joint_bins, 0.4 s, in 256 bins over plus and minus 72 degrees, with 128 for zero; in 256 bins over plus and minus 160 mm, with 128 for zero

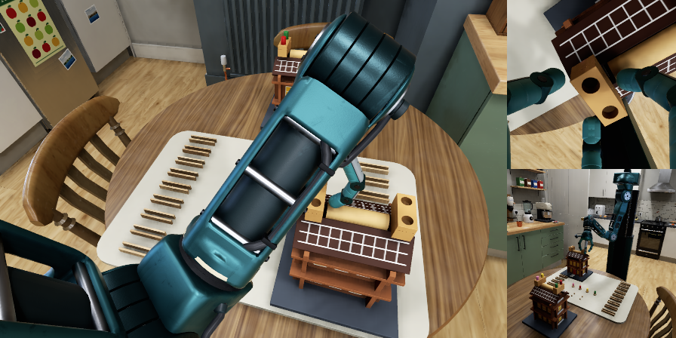R joints 43 8 122 35 -105 130, 369 -196 242, 1 -7 -100, -92 -38 2, 53, tips 0 -35 153, 29 17 153, -31 18 153. Torso joints 782. Base. Camera 100 -176 588, 66 15 -74, 17 -98 -5

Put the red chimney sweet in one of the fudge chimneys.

128 130 131 129 124 131 83 128 130 128 126 126 128 130 127 128 128 128 128 128
